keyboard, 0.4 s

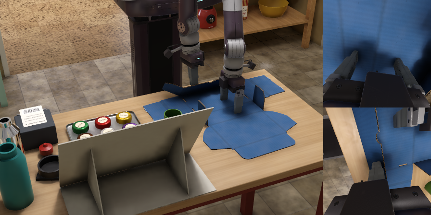R 105 899 1582, 10 99 -11, 41 -14 -90, 0. L 237 948 1506, 0 100 0, -39 0 92, 90. Base. Camera 963, -1 54 84, 100 2 0

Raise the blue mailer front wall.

R> a15 r10 w32
